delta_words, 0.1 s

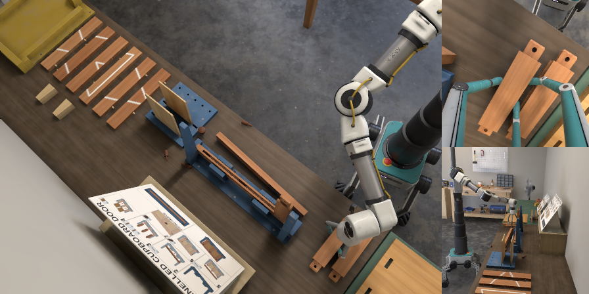R 316 1439 195, 0 100 1, 75 0 -67, 59, tips 0 -37 200, 29 19 200, -29 19 200. Base. Camera 2255, -7 93 36, 100 8 0

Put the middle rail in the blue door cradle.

R right 0 close 20t500518499i486488499m515487498
